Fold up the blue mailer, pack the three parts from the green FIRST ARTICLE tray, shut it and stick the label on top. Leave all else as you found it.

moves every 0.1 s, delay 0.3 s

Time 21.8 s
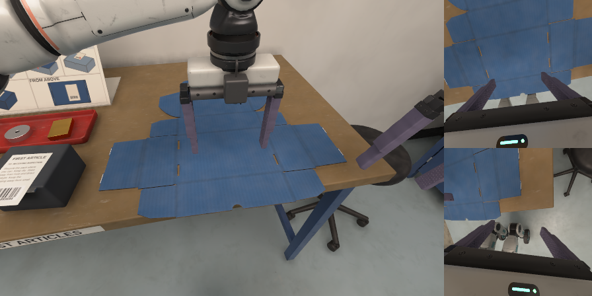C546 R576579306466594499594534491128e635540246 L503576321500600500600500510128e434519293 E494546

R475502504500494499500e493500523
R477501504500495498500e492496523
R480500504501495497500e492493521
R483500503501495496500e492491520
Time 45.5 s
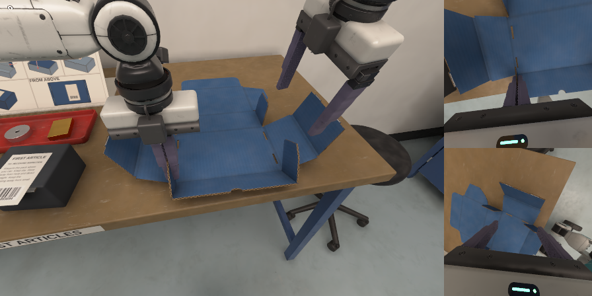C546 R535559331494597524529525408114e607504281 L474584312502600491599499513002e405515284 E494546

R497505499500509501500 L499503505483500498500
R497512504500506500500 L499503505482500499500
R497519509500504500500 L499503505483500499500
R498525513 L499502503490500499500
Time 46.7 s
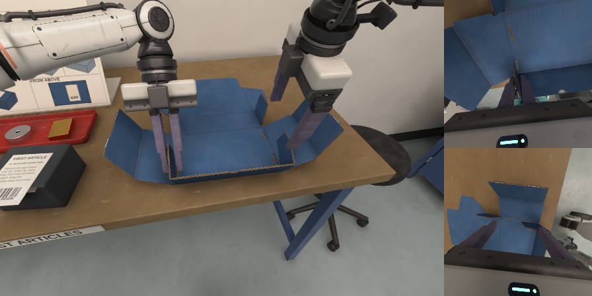C546 R533569336497597524513524404118e602505286 L474586315506588453599500513016e418525292 E494546

R499508511 L496491527513500502504
R498507512502502500500 L495492537515500502500
R498507513502502500500 L494496543515500502500e509488500
R498505513 L493500547514500502500e513491501
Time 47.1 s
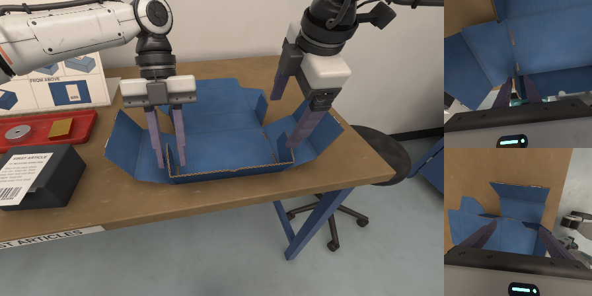C546 R532570338497597524512524404118e601505287 L472583323505594465599500513036e418523292 E494546

R498504511503502501500 L494503548514500502500
R498503508 L494507547512500502500
L494510544510500502500
L495511538508500501500
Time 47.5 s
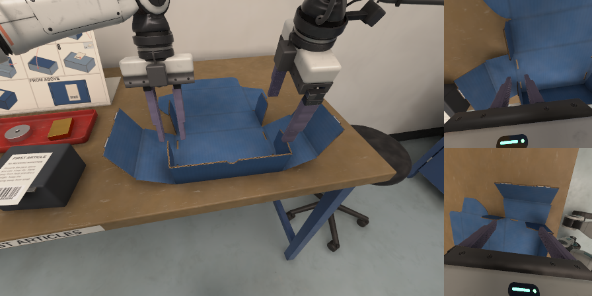C546 R531570342497597524510524404118e599505289 L470583343502599485599500513036e423519292 E494546

L496510529506500501500
L499506516504500501500
L500502505
hold
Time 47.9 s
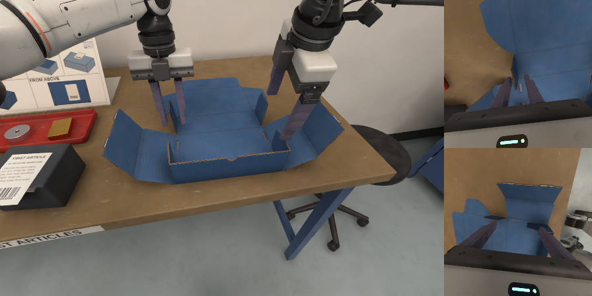C546 R531570343497597525510525404118e598505289 L468587358501600495599500513036e433523294 E494546

hold
hold
hold
L501501501
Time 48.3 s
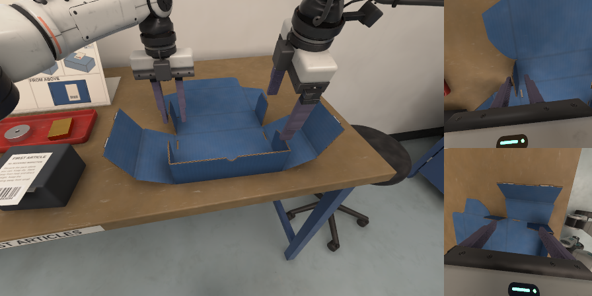C546 R531570343497597525510525404118e598505289 L468587358500600496599500513036e433523294 E494546

hold
hold
hold
L500501500500500500464
hold
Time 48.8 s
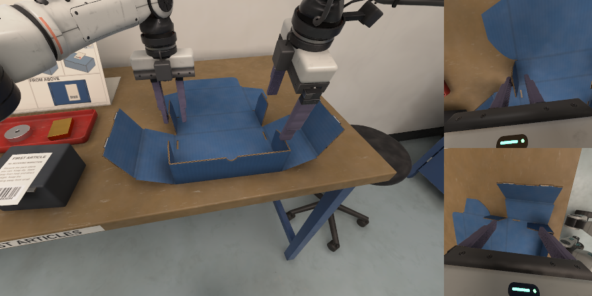C546 R531570343497597525510525404118e598505289 L468587358500600496599500513036e433524294 E494546

hold
hold
hold
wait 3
L500499500504500500500
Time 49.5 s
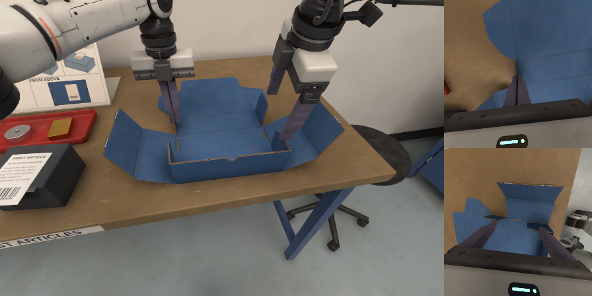C546 R531570343497597525510525404118e599505289 L468587358500600496599500514002e433524294 E494546

L499498499510499501500e469486493
L498497497514499502500
L498497496516499502500
L498497495518500503500
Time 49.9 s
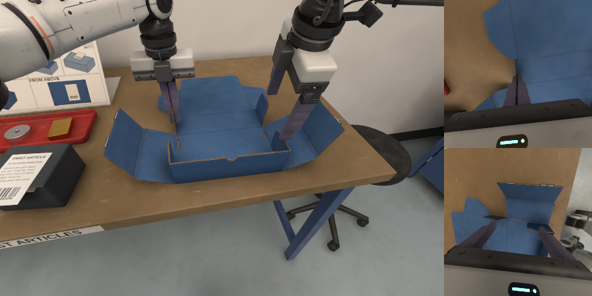C546 R531570343497597525509525404118e599506289 L468587358499600507599500514002e427521293 E494546

L499497495518500503500
L499497495518500503500
L500498495518500503500e485487489
L500498495517500503500e490489491
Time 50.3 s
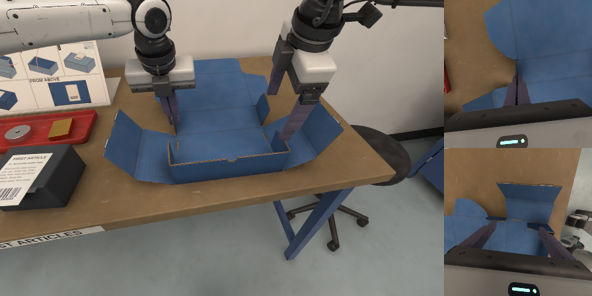C546 R531570343497597525509525404118e599505289 L468585355495594533599500515002e413515288 E494546

L500499495517500503500e493491493
L500500495518501503500e495493495
L500500495518501503500
L500500494517500503500
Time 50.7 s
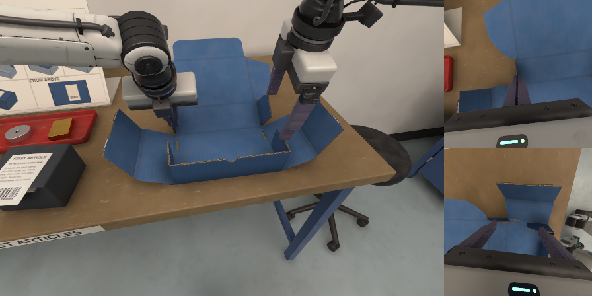C546 R531570343497597525509525404118e598505289 L468584353491581558599500515002e408510284 E494546

L500501494517500503500
R501505501499500500503 L501501495515500503500
R500508502495499499503 L501501498509501502500
R499510503491499498500
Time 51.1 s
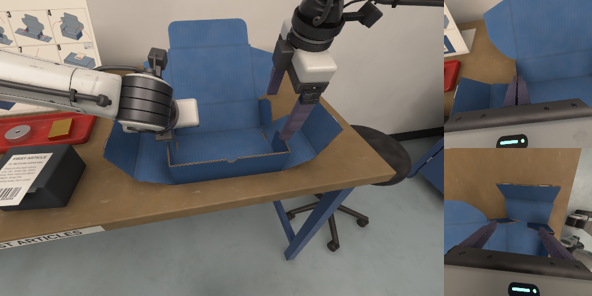C546 R531570343497597525509525404118e598505289 L468584350488563577599500515002e409510284 E494546

R498511503489499498500
R498511503490499499500 L501501501500500500514
hold
hold
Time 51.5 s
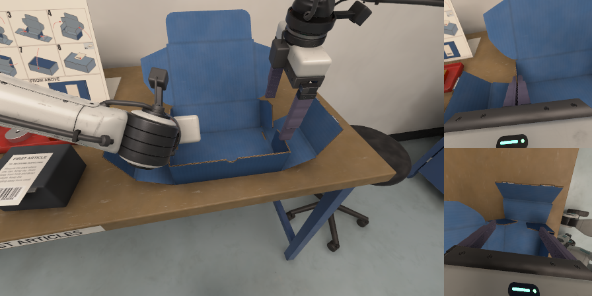C546 R531572344499599511511512401121e593507293 L468584349488559580599500515002e410511285 E494546

hold
R501506499499500499494 L501495494500500500507e501493497
L503482476e500483492
R501506497499500500483 L501469465498500500503e493477486
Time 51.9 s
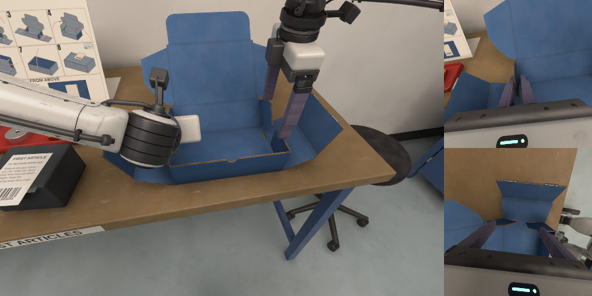C546 R530573345499600508511508401121e591508294 L468584349488559580599500515016e410511285 E494546

R502506495 L489462471492500499500e477475475
R501507493498499499489 L476462483486500498500e463479465
R501507492 L468466493483500496500
R501508492497499499491 L464473499483501493507
